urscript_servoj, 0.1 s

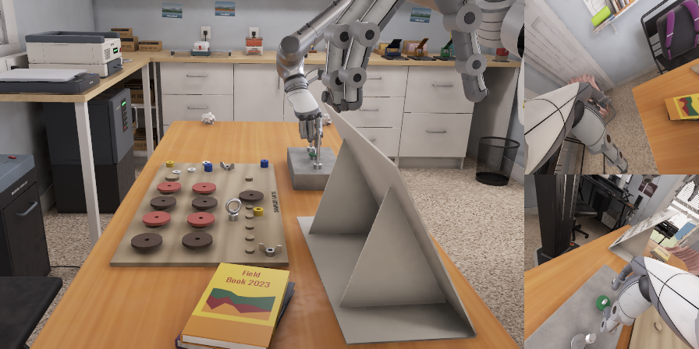R joints 60 102 -92 102 144 -62 -98, 368 -539 90, -14 1 -99, 8 100 0, 22, tips 15 24 123, 17 77 124, 7 47 80, -11 44 71. L joints 62 65 -31 120 65 -98 57, 638 283 388, 0 0 -100, -100 0 0, 104, tips 9 10 133, 25 -112 135, 6 -113 135, -11 -113 131. Torso joints 653. Base. Camera 864 626 453, -27 -90 -34, -96 28 2
servoj([1.0481, 1.7885, -1.6063, 1.7755, 2.5082, -1.0750, -1.7125]) # right
rq_move(200) # right
set_thumb([0.015, 0.024, 0.123]) # right
set_index([0.017, 0.077, 0.124]) # right
set_middle([0.007, 0.047, 0.080]) # right
set_ring([-0.011, 0.044, 0.071]) # right
servoj([1.0767, 1.1262, -0.5334, 2.0909, 1.1379, -1.7139, 0.9968]) # left
rq_move(0) # left
set_thumb([0.009, 0.010, 0.133]) # left
set_index([0.025, -0.112, 0.135]) # left
set_middle([0.006, -0.113, 0.135]) # left
set_ring([-0.011, -0.113, 0.131]) # left
set_torso([0.653])
set_base([0.000, 0.000, 0.0000])

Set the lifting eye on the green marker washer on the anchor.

servoj([1.0957, 1.8628, -1.5524, 1.8189, 2.5041, -1.1604, -1.6436]) # right
set_base([0.000, 0.000, -0.0002])
